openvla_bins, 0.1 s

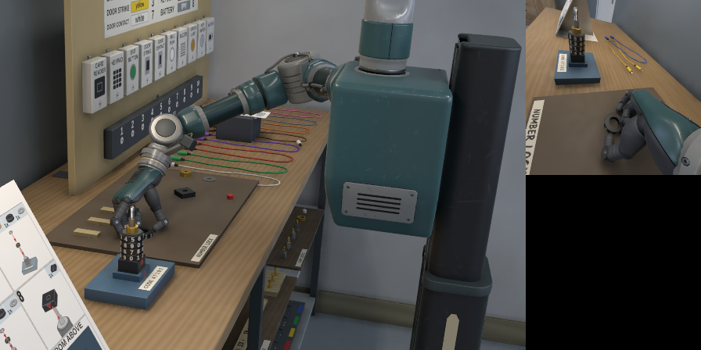R -237 123 1449, 16 99 4, -75 15 -65, 30, tips 16 16 107, 16 78 107, 6 44 74, -10 41 66, -21 39 59. Base. Camera 605, 6 -94 -32

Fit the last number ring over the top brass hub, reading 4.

128 128 128 128 128 128 38 128 131 128 128 125 128 128 128 128 128 128 128 128 128 128 128 128 128
